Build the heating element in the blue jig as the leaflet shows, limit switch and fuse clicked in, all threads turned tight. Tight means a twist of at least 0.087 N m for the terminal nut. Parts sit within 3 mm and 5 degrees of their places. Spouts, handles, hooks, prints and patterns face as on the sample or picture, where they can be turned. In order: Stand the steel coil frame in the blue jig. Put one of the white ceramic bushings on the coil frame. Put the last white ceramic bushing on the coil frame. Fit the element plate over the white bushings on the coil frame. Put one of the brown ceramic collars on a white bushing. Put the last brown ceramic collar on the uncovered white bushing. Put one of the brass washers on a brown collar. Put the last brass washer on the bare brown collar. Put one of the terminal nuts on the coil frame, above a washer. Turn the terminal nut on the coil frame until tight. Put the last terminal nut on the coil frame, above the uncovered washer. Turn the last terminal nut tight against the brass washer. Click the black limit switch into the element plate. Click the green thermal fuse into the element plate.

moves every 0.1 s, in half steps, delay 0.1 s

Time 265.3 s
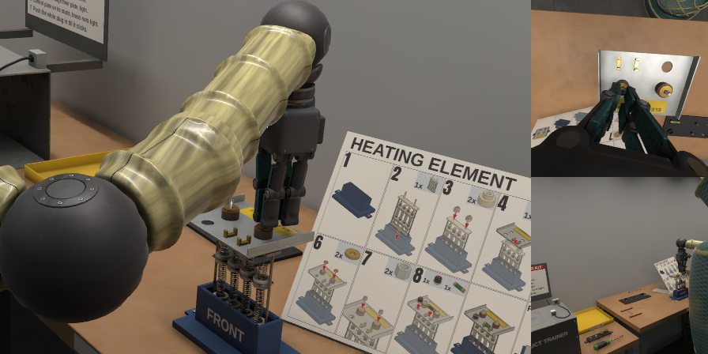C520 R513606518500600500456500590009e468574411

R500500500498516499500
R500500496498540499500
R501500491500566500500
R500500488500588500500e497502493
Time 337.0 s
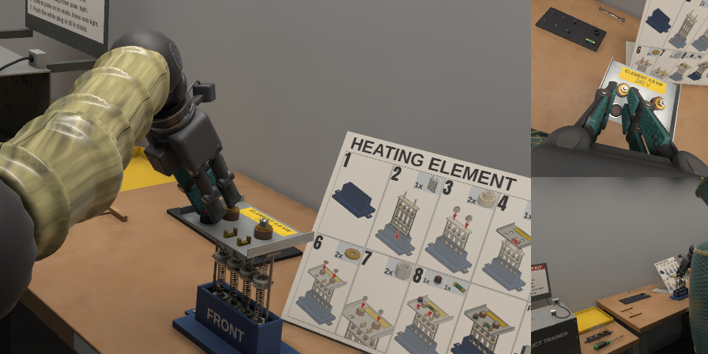C520 R493606526540583539570500429020e453564385

R506526506
R505520503
R503512502
R503504502
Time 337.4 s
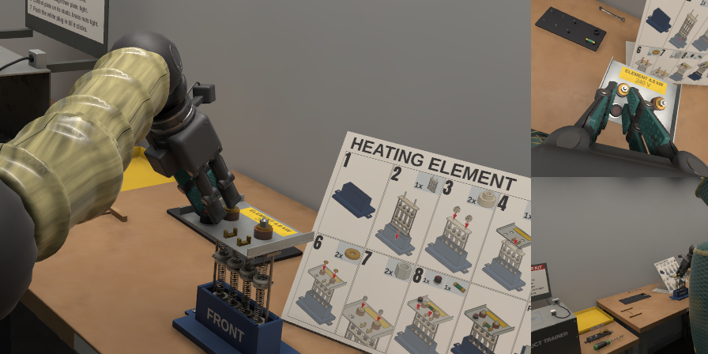C520 R493606526540583539570500429020e453564385

R502498501
R500492500
R498486499
hold
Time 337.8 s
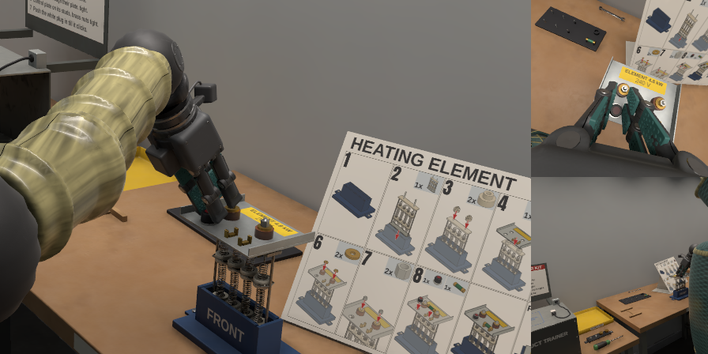C520 R493606526540583539570500429020e452564385

R497490501
hold
hold
R497498501
R497502501
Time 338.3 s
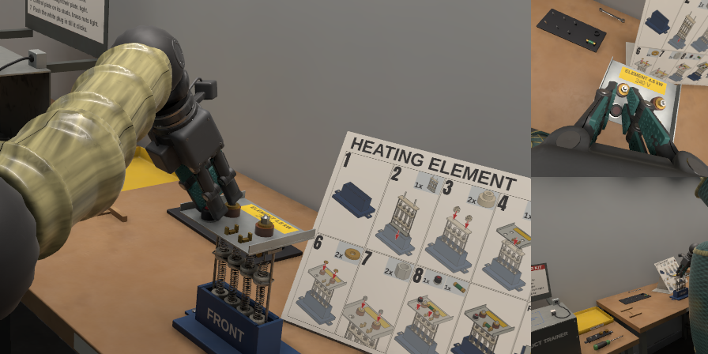C520 R493605526540583539570500429020e452564385

R497506501
R497504501498500499510
R498502499498500499509
hold
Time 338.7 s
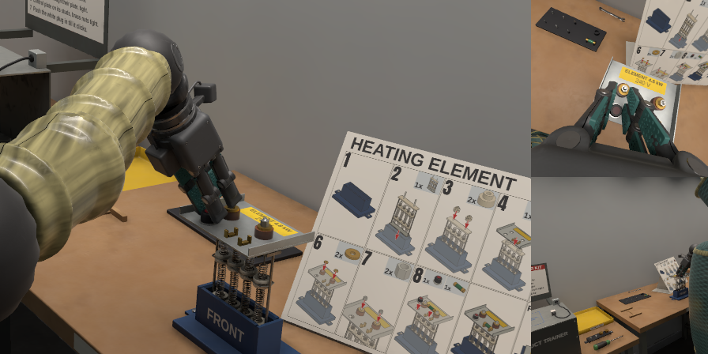C520 R493606526540583539570500429026e452564385

hold
R499498502
R499490502
R499478502
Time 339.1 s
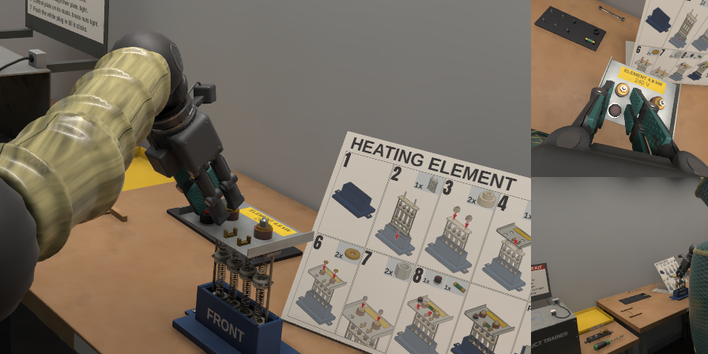C520 R493606526540583539570499429029e453564385

R499462502e502498501
R499452502
R500458500500500500500
R499472502
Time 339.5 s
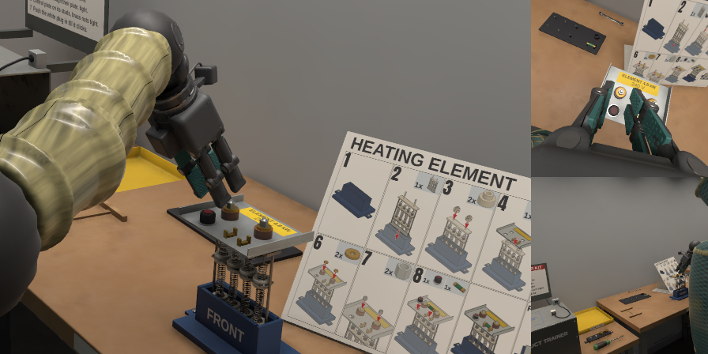C520 R493598526540583539570500429029e453562386

R497486501
hold
hold
hold
hold
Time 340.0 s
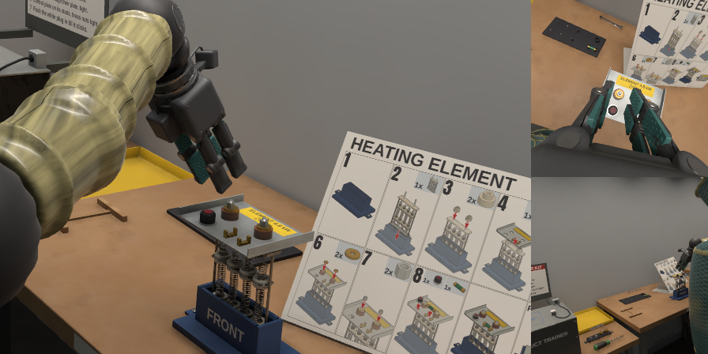C520 R493595526540583539570500429029e453561386

R499500502
R498500503
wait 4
Re495480497
Re494470499
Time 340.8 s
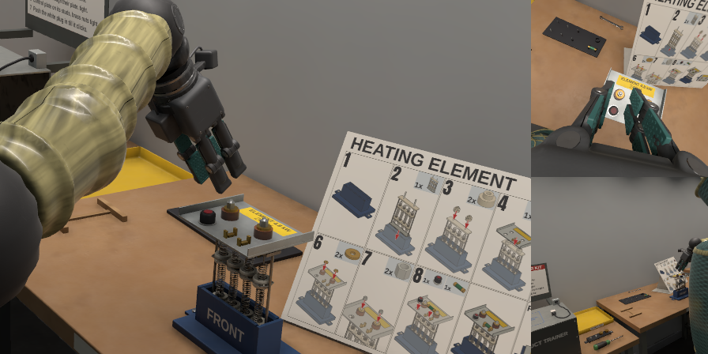C520 R493595526540583539570500429029e452560386

Re494470499
Re494470499
Re492468497
Re492468497
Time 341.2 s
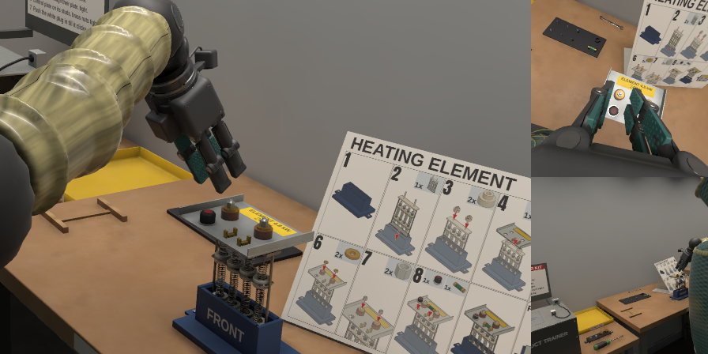C520 R493595526540583539570500429029e451553386

Re493468500
Re493468500
Re492466502
R500498500e490462501
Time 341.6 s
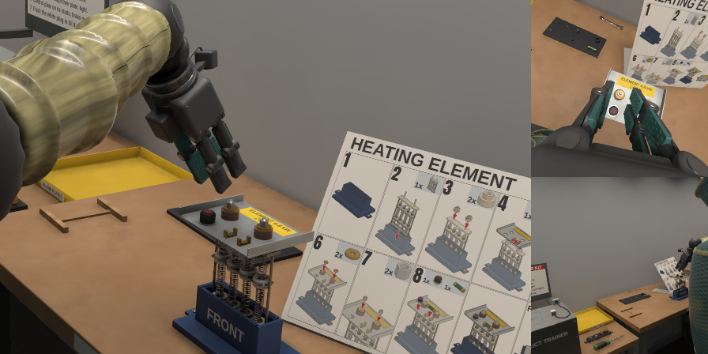C520 R493595526540583539570500429029e449546386

Re491462504
Re491464504
Re490462505
Re490460505
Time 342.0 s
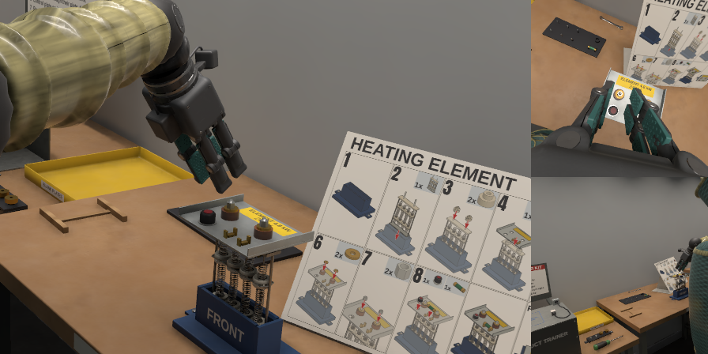C520 R493595526540583539570500429029e447538386

Re489456510
Re489458510
Re488458509
Re486454510
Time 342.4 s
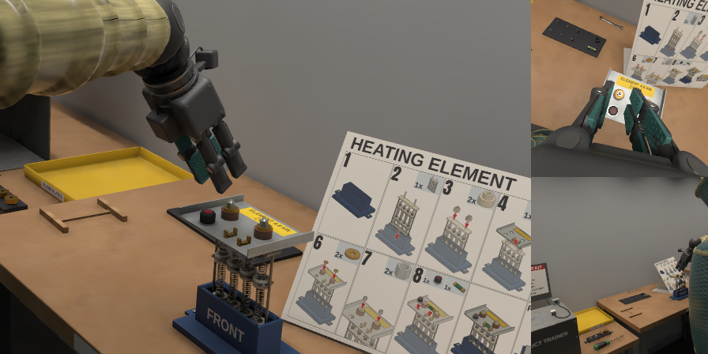C520 R493595526540583539570500429029e445531388

Re484452514
Re483448516
Re482448517
Re483446520
